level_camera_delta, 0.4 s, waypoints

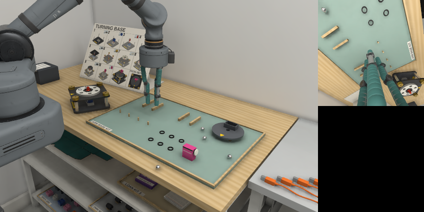R -16 429 945, 0 100 0, -46 0 -89, 26. Camera 1319, 0 43 90, 100 -1 0

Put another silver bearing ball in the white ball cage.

R650527431500500499500
